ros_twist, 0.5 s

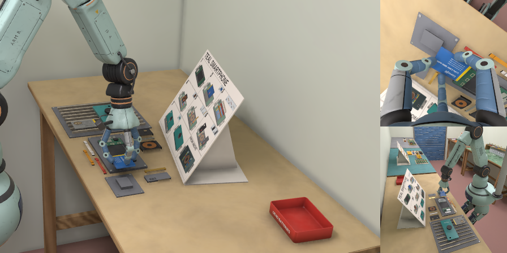R 346 -13 58, 0 -21 -98, 1 98 -21, 44, tips 0 -24 144, 32 13 146, -30 11 146. Base. Camera -189 -1517 907, 40 82 -42, 91 -41 7

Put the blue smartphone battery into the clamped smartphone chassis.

twist: {linear: {x: 0.041, y: 0.194, z: -0.024}, angular: {x: 0.00, y: -0.01, z: 0.02}}
gripper: {position: 0.030}
thumb: {thumb_x: 0.000, thumb_y: 0.000, thumb_z: 0.000}
index: {index_x: 0.000, index_y: 0.000, index_z: 0.000}
middle: {middle_x: 0.000, middle_y: 0.000, middle_z: 0.000}
cmd_vel: {linear: {x: 0.000, y: 0.000}, angular: {z: 0.000}}
